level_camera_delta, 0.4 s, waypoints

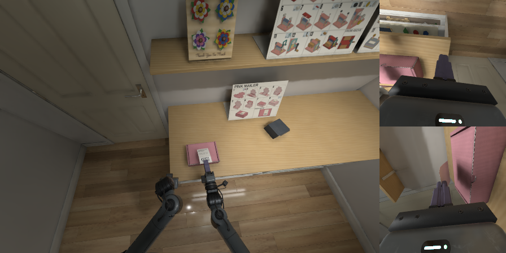R 99 801 157, -13 18 97, 2 98 -18, 0. L -109 828 56, 1 98 19, -100 1 1, 0. Base. Head 0 63. Camera 946, 0 89 45, 100 0 0

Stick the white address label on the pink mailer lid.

R501500500500500500499 L501500500 B498527493
